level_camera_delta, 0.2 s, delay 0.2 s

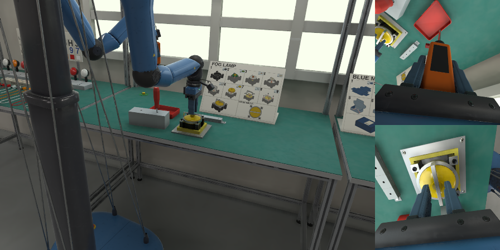R 40 468 1257, -1 100 0, -36 0 -93, 28. L -153 244 1475, 26 96 8, -28 -1 96, 46. Base. Camera 567, 1 40 92, 100 -3 0

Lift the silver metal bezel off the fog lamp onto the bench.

R500509499500500500472 L500499500500500500490
